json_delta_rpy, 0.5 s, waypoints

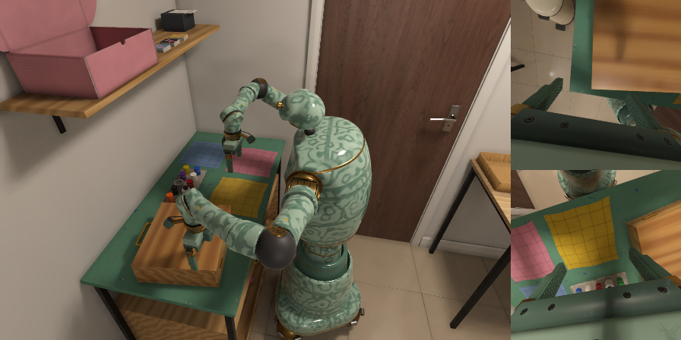R 412 -10 1024, 0 0 -100, 0 100 0, 110. L 384 421 971, 0 0 -100, 0 -100 0, 110. Base. Camera 41 955 1750, 22 -77 -60, -96 -26 -2

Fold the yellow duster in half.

{"right": {"position": {"x": 0.2, "y": 0.3, "z": -0.1}}, "left": {"position": {"x": 0.0, "y": -0.1, "z": -0.3}}, "base": {"forward": -12.0, "left": -43.5, "turn_left": 0.5}}
